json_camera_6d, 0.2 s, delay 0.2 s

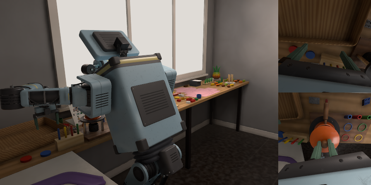R -325 52 1402, 4 98 22, 53 -20 82, 21. L -561 199 1276, 5 97 23, 76 -19 62, 109. Base. Camera 584, -4 -97 -22
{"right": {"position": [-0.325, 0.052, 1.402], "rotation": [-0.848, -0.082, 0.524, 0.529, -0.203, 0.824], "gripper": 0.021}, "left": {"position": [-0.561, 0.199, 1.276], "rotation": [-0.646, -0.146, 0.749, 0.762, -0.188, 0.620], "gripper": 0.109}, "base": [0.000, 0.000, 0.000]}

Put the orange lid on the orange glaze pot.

{"right": {"position": [-0.324, 0.056, 1.403], "rotation": [-0.848, -0.082, 0.524, 0.529, -0.201, 0.825], "gripper": 0.016}, "left": {"position": [-0.560, 0.199, 1.277], "rotation": [-0.646, -0.146, 0.749, 0.762, -0.187, 0.620], "gripper": 0.109}, "base": [0.000, 0.000, 0.000]}
